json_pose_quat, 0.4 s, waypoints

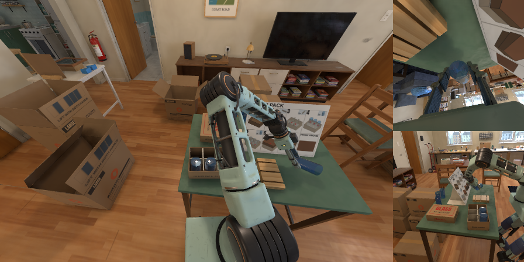R 350 -391 78, -36 -59 -72, 88 -48 -4, 51. Base. Camera 2 133 667, 70 -2 -72, -3 -100 0
{"arm": {"position": [0.350, -0.391, 0.078], "rotation": [0.175, 0.794, 0.479, -0.332], "gripper": 0.051}, "base": [0.000, 0.000, 0.000]}

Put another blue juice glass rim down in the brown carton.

{"arm": {"position": [0.345, -0.327, 0.133], "rotation": [0.073, 0.807, 0.536, -0.237], "gripper": 0.040}}
